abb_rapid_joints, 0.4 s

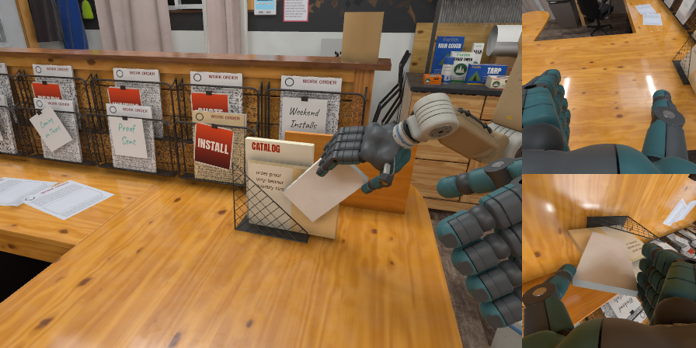R joints 0 5 117 -40 -100 27, 409 -448 272, 18 -69 -70, 71 -40 58, 116, tips 0 -75 180, 43 67 184, 14 67 184, -14 67 184, -43 67 184. L joints 32 -1 102 30 -83 62, 652 10 449, 58 -58 -57, -73 -68 -5, 156, tips 0 97 180, 43 -93 183, 14 -93 183, -14 -93 183, -43 -93 183. Torso joints 711. Camera 1005 197 653, -42 -81 -41, -88 47 0
T_ROB_R: MoveAbsJ [-0.5,4.8,117.0,-40.0,-99.5,27.0], vmax, fine, tool0;
T_ROB_R: g_MoveTo 116.0;
T_ROB_R: Set_thumb [0.0,-75.1,180.5];
T_ROB_R: Set_index [42.7,66.7,184.1];
T_ROB_R: Set_middle [14.2,66.7,184.1];
T_ROB_R: Set_ring [-14.2,66.7,184.1];
T_ROB_R: Set_little [-42.7,66.8,184.1];
T_ROB_L: MoveAbsJ [31.6,-1.2,102.2,29.9,-82.8,61.6], vmax, fine, tool0;
T_ROB_L: g_MoveTo 156.4;
T_ROB_L: Set_thumb [0.0,96.6,180.2];
T_ROB_L: Set_index [42.7,-93.4,183.4];
T_ROB_L: Set_middle [14.2,-93.4,183.4];
T_ROB_L: Set_ring [-14.2,-93.4,183.4];
T_ROB_L: Set_little [-42.7,-93.4,183.4];
Set_torso [711.3];

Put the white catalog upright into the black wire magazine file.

T_ROB_R: MoveAbsJ [-3.7,10.1,121.5,-31.5,-98.9,28.7], vmax, fine, tool0;
T_ROB_R: g_MoveTo 101.0;
T_ROB_R: Set_thumb [0.0,-56.4,182.5];
T_ROB_R: Set_index [42.7,59.1,184.6];
T_ROB_R: Set_middle [14.2,59.1,184.6];
T_ROB_R: Set_ring [-14.2,59.1,184.6];
T_ROB_R: Set_little [-42.7,59.2,184.6];
T_ROB_L: MoveAbsJ [31.5,-1.3,102.3,29.8,-82.9,61.6], vmax, fine, tool0;
